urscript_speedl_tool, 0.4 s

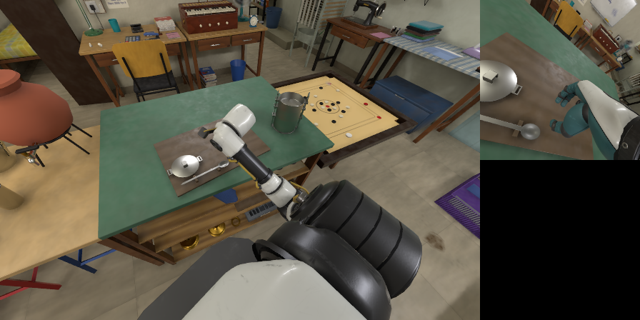R -51 509 470, 0 100 0, -41 0 91, 36, tips 15 21 124, 23 72 125, 6 72 125, -10 40 66, -22 39 60. Base. Camera 586, 2 79 61, 100 -2 0

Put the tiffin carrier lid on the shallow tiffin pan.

speedl(in_tool([0.014, 0.004, 0.000, 0.00, -0.01, 0.00]), a=5)
rq_move(159)
set_thumb([0.000, 0.000, 0.000])
set_index([0.000, 0.000, 0.000])
set_middle([0.000, 0.000, 0.000])
set_ring([0.000, 0.000, 0.000])
set_little([0.000, 0.000, 0.000])
set_base([0.029, 0.179, 0.388])
